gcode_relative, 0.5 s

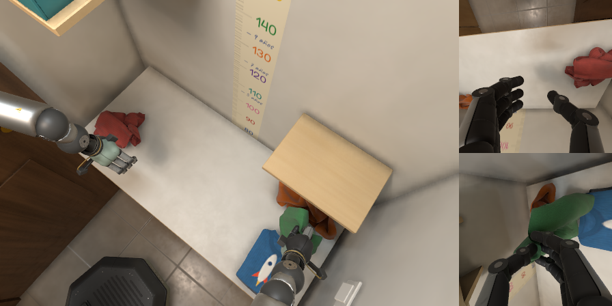R 838 -321 257, 64 12 -76, -75 -12 -65, 1, tips 0 -6 143, 23 2 144, 0 13 148, -23 4 144. L 570 245 263, 24 -3 -97, -1 100 -4, 40, tips 0 29 145, 23 -28 147, 0 -28 146, -23 -28 147. Base. Camera 605 -231 1176, 24 26 -94, 74 -67 1

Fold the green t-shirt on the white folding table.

T1 G91 G1 X-12.8 Y-1.6 Z-48.9 A0.1 B-0.8 C0.1 S0.0
T2 G91 G1 X0.0 Y0.0 Z0.0 A0.0 B0.0 C0.0 S39.6
